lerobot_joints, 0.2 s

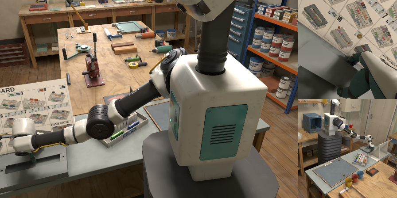R joints 48 5 31 -28 -73 83, 598 -372 26, -2 10 -99, 17 -98 -10, 66, tips 15 7 125, 24 88 126, 6 88 125, -10 43 56, -22 42 51. Torso joints 454. Base. Camera 211 493 812, -12 -84 -53, -99 15 -1
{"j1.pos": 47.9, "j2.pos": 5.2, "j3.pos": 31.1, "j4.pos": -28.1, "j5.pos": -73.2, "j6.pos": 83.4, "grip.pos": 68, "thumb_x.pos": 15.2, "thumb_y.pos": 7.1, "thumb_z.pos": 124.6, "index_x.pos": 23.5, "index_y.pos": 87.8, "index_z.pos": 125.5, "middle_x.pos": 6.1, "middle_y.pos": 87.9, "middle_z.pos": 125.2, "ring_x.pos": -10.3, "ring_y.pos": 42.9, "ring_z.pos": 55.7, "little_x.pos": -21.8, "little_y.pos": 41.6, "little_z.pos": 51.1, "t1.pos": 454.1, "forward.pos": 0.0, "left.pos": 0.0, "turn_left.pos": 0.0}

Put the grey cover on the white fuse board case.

{"j1.pos": 47.6, "j2.pos": 5.3, "j3.pos": 32.4, "j4.pos": -27.8, "j5.pos": -74.2, "j6.pos": 82.9, "grip.pos": 53, "thumb_x.pos": 17.2, "thumb_y.pos": 39.0, "thumb_z.pos": 119.5, "index_x.pos": 22.5, "index_y.pos": 70.4, "index_z.pos": 124.5, "middle_x.pos": 5.6, "middle_y.pos": 70.5, "middle_z.pos": 122.2, "ring_x.pos": -10.6, "ring_y.pos": 43.3, "ring_z.pos": 55.5, "little_x.pos": -21.1, "little_y.pos": 40.7, "little_z.pos": 51.7, "t1.pos": 454.2, "forward.pos": 0.0, "left.pos": 0.0, "turn_left.pos": 0.0}
